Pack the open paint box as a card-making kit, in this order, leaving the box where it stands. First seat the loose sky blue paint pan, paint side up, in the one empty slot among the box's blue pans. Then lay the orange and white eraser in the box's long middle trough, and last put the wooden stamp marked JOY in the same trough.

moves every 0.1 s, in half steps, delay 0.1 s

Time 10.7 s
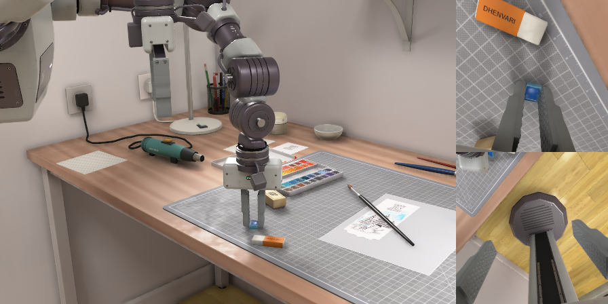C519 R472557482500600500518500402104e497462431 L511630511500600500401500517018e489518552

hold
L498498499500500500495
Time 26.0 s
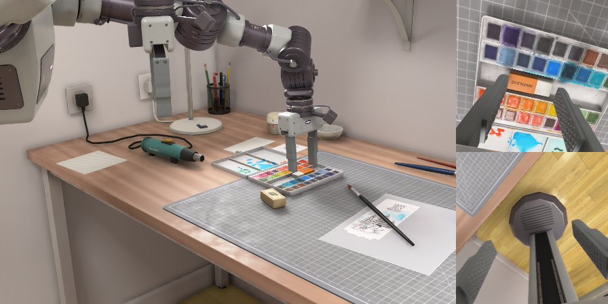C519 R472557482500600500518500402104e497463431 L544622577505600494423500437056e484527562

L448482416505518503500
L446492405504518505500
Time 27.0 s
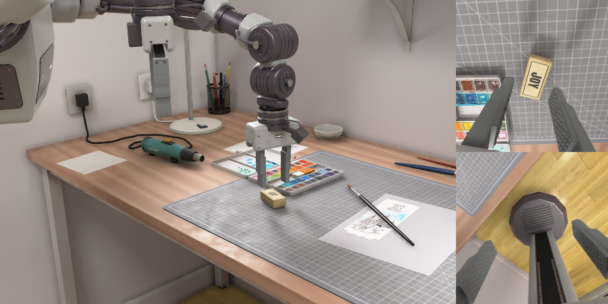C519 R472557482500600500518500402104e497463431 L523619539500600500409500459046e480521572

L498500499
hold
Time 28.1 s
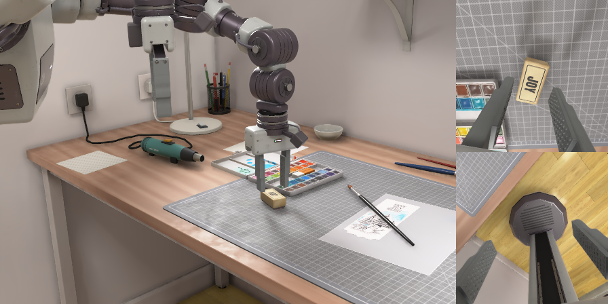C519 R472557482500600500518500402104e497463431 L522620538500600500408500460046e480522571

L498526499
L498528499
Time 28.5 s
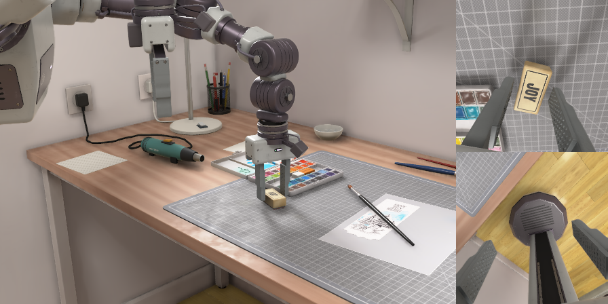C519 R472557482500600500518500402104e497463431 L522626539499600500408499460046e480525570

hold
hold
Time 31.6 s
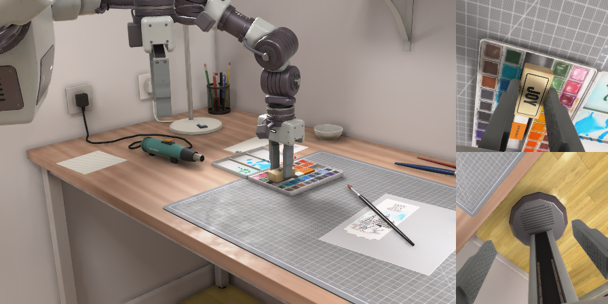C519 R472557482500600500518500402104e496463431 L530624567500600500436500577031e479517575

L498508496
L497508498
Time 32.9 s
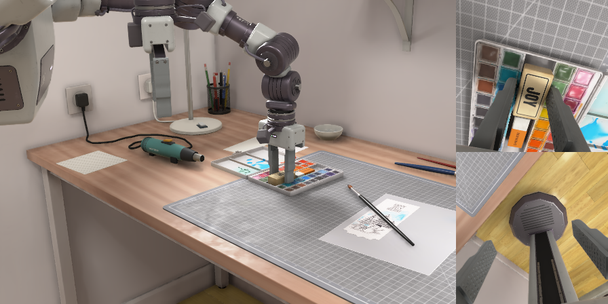C519 R472557482500600500518500402104e496463431 L530627567500600499436500577039e479519574

L495460497501500498540
L492444497500500500540
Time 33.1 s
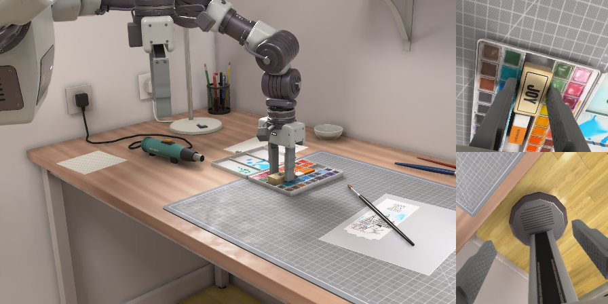C519 R472557482500600500518500402104e496463431 L530625567500600500436500577041e479518575

L477432491502500501540
L455430484500500500540
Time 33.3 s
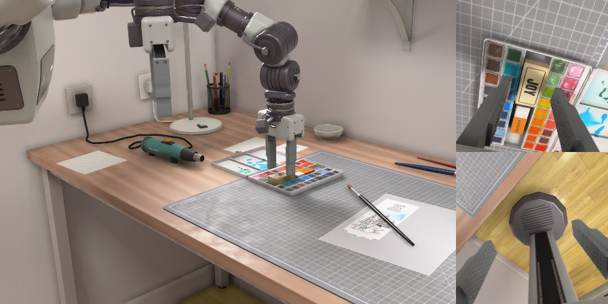C519 R472557482500600500518500402104e496463431 L529619567500600500436500577056e478514577

L437436479500500500539
L427450476
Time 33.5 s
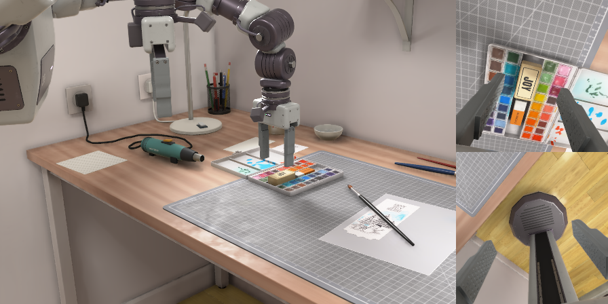C519 R472557482499600500518500402104e496463431 L525612566501600500436500577074e474508581

L428460477
L440470481
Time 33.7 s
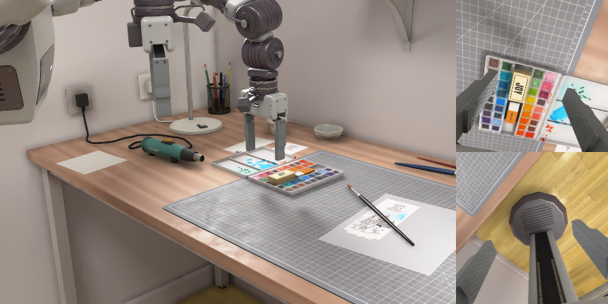C519 R472557482500600500518500402104e496463431 L518607563501600500436500577092e470504586

L460480484
L475488490
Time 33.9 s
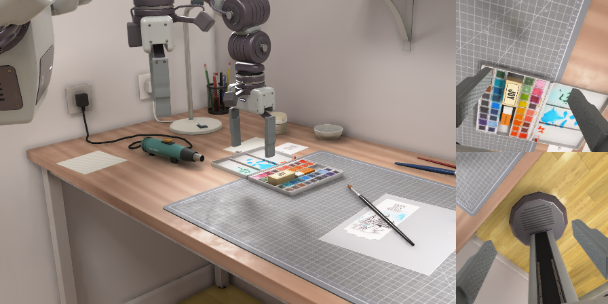C519 R472557482500600500518500402104e496463431 L511603561501600500436500577104e466502590

L487494494
L495496497
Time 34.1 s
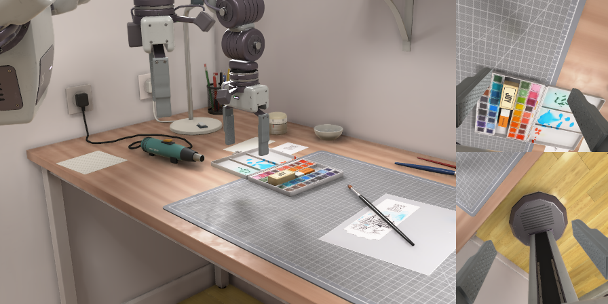C519 R472557482500600500518500402104e497463431 L509602560501600500436500577104e465501591

hold
hold
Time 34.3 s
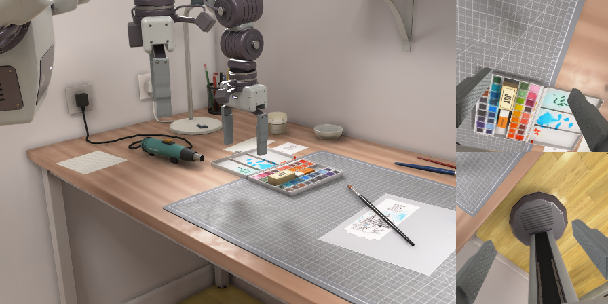C519 R472557482500600500518500402104e497463431 L508602560500600500436500577104e465501591

hold
hold
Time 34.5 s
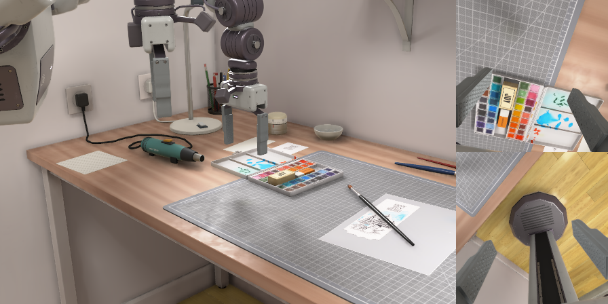C519 R472557482500600500518500402104e496463431 L508602560500600500436500577104e465501591

hold
hold
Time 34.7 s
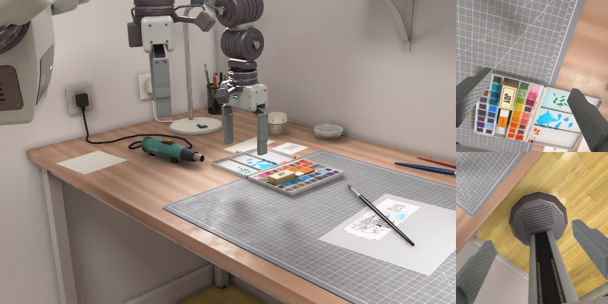C519 R472557482500600500518500402104e496463431 L508602560500600500436500577104e465501591

hold
hold
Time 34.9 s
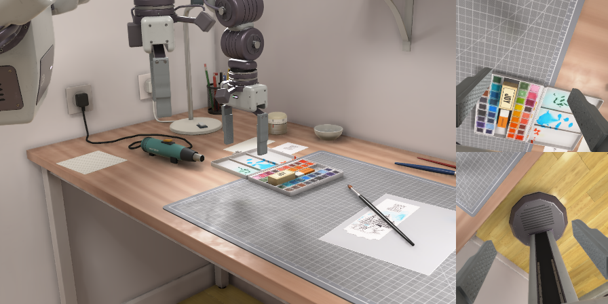C519 R472557482500600500518500402104e496463431 L508602560500600500436500577104e465501591

hold
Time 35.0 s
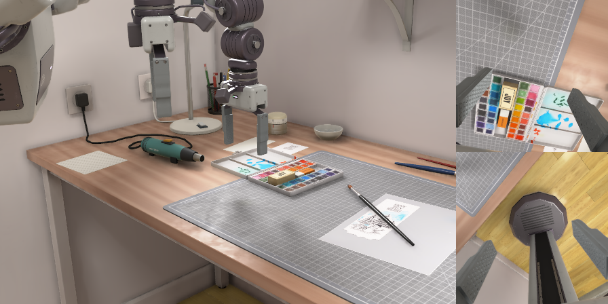C519 R472557482500600500518500402104e496463431 L508602560500600500436500577104e465501591

hold
hold
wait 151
done
